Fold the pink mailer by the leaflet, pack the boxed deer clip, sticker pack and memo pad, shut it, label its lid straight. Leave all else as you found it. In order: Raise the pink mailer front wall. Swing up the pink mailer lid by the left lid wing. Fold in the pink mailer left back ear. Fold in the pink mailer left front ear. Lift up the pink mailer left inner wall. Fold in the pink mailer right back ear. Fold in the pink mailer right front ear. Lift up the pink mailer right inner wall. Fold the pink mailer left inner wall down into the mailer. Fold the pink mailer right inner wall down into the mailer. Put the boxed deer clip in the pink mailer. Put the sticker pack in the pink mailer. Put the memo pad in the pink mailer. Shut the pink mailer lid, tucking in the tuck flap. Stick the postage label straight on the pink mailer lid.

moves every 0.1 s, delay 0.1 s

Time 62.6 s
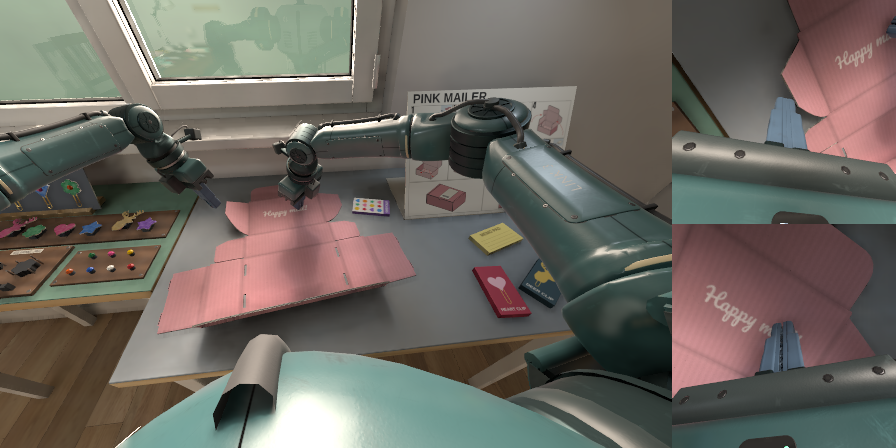C545 R475605371480594527555489582006e552536326 L427596359529595513587479456003e398537279 E485545

R515477451500519504540e525474497 L501500501493476478500
R517491441500523505540e523480496 L500501502493475478500
R519499435500525505540e518486496 L501501502492476479500
R519500434500526505540e511490497 L501501502492477479500e491511490
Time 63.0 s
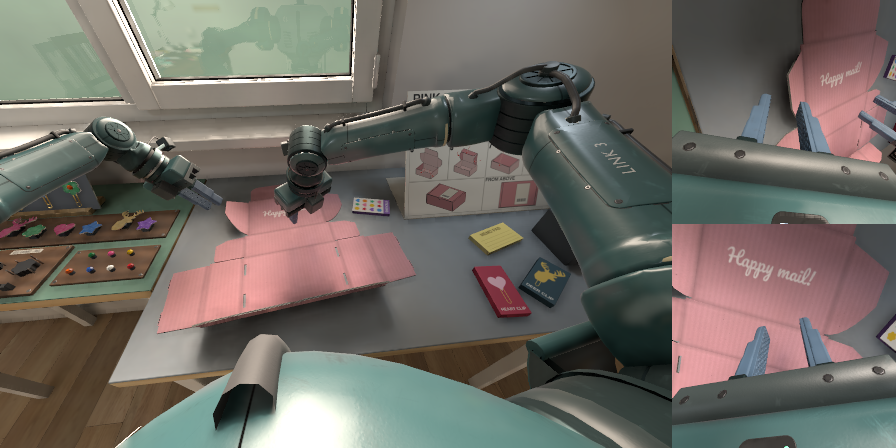C545 R481597349482593533577493563042e562526325 L427596360553583518585448490032e394543276 E485545

R519501434500526505534e503494499 L500500503494480482500
R518504437500525505500e494497500 L499501502495484486500
R514512452500519504500 L500500501497491492500
R510520470500512502500
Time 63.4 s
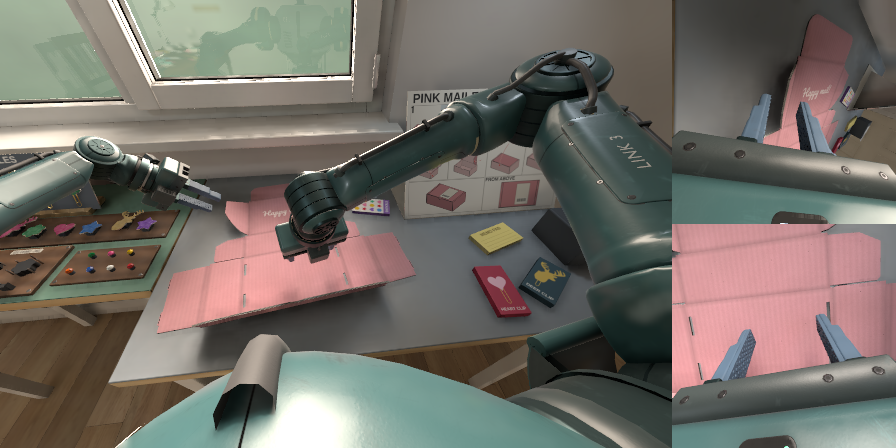C545 R489598323488592538595499532078e564523324 L427596361565571527569430517032e390547272 E485545

R505521486
R502518495
R501516498500500500500 L500501500
R501515499
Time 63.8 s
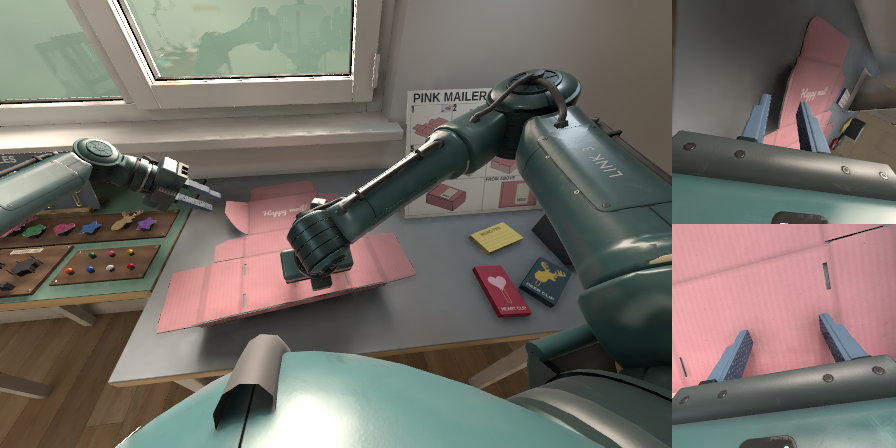C545 R491606317490591539597500525080e560528325 L427595361566570527569429517032e389548271 E485545

R502514499
hold
hold
hold
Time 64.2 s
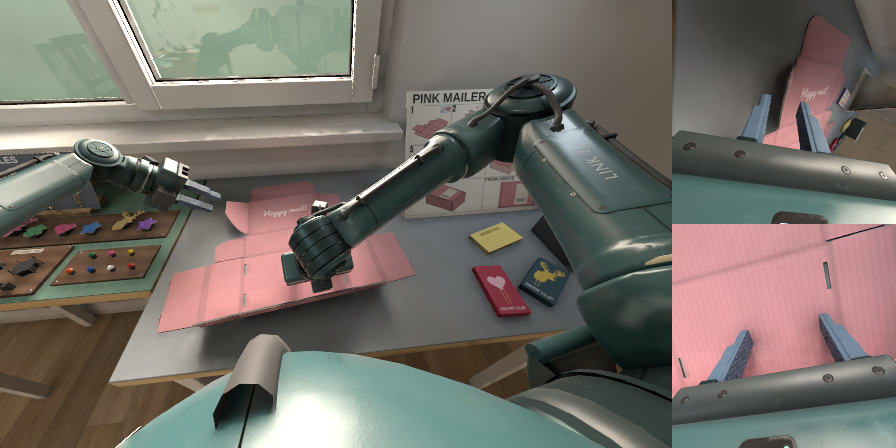C545 R491606318489590541597500525080e560529326 L427595361566570528569429517032e389548272 E485545

hold
hold
L500501501
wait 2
L512511504
L522520507500500500483
L522518507
L514508505
